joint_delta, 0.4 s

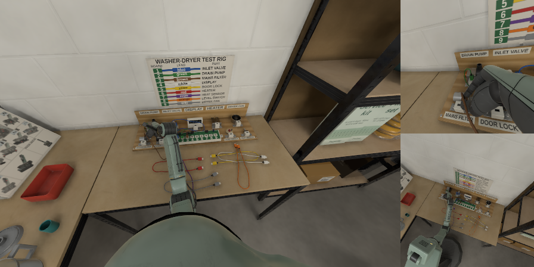R joints 1 27 98 25 -79 35, 749 130 901, 11 69 -72, 97 -24 -8, 0, tips 19 44 148, 21 70 150, 8 54 75, -13 52 67. Torso joints 535. Base. Head -17 46. Camera 107 -24 1516, 67 -20 -72, -29 -96 0

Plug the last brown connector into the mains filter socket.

R471488502474541523500t501509497i501491497m500500501r500500500 B500500500
